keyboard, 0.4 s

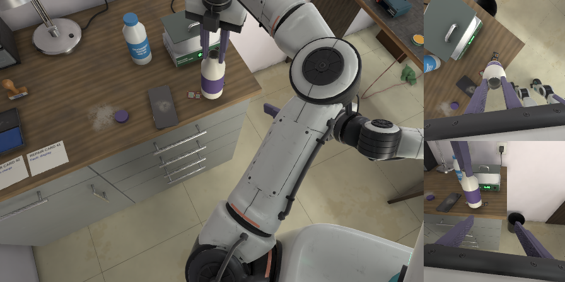R 215 610 374, -43 60 67, 88 13 45, 104. L 23 569 490, 0 100 -1, 95 0 -32, 34. Camera 765, 3 92 39, 100 -3 0

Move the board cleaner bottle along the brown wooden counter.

R> a16 f26 w40 i11 q8 j2 L> d75 f6 w24 x10
